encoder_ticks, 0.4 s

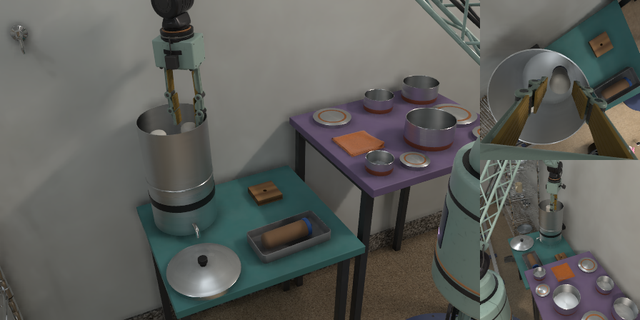R joints -1 44 92 0 44 81, 871 13 353, 0 0 -100, -99 -17 0, 56. Torso joints 152. Base. Camera 111 1046 983, 42 -74 -53, -88 -47 -6
2038,2546,3096,2050,2551,2971,56,152,0,0,2048

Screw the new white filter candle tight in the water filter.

2039,2546,3097,2049,2550,2536,56,152,0,0,2048
